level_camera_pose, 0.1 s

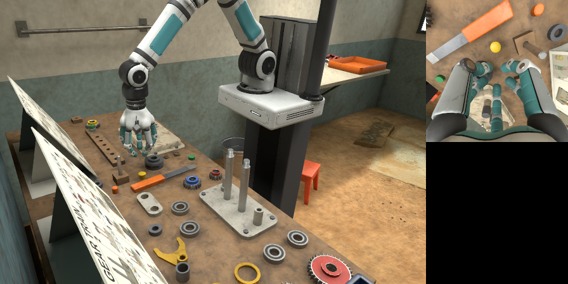R -224 487 892, 0 100 0, -74 0 67, 35, tips 0 -26 147, 24 -8 147, 15 21 147, -15 21 146, -25 -8 147. Base. Camera 572, 2 45 89, 100 -4 0
R444622473500600500426500567035t500500500i500500500m500500500r500500500l500500500 B500500500

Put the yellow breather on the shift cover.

R446629465500600499424500566036r500501501l501500500
